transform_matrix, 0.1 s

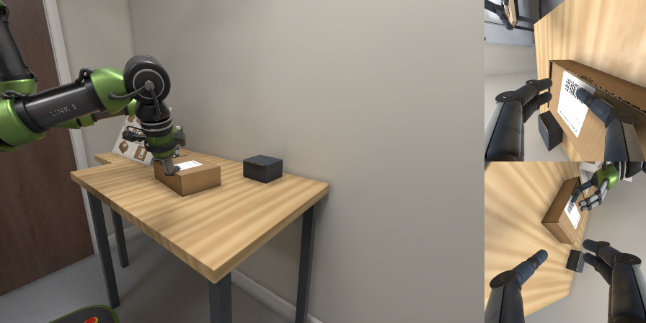R 419 -181 174, 51 68 -53, 32 42 85, 53, tips 0 -36 146, 12 35 147, -12 34 147. L 483 40 105, 10 -79 -60, -7 60 -80, 36, tips 0 25 145, 12 -28 147, -12 -27 147. Base. Camera 197 -758 325, 58 77 -28, 80 -60 0
right matrix: -0.801 0.320 0.506 0.419 0.599 0.425 0.679 -0.181 0.002 0.847 -0.532 0.174; gripper: 0.053; thumb: 0.000 -0.036 0.146; index: 0.012 0.035 0.147; middle: -0.012 0.034 0.147
left matrix: -0.992 -0.073 0.103 0.483 -0.126 0.598 -0.792 0.040 -0.004 -0.798 -0.602 0.105; gripper: 0.036; thumb: 0.000 0.025 0.145; index: 0.012 -0.028 0.147; middle: -0.012 -0.027 0.147
base: 0.000 0.000 0.000

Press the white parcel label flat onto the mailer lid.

right matrix: -0.801 0.320 0.506 0.420 0.599 0.424 0.679 -0.181 0.003 0.847 -0.532 0.173
left matrix: -0.992 -0.074 0.102 0.483 -0.126 0.597 -0.792 0.039 -0.002 -0.799 -0.601 0.118; gripper: 0.040; thumb: 0.000 0.030 0.146; index: 0.012 -0.027 0.147; middle: -0.012 -0.028 0.147
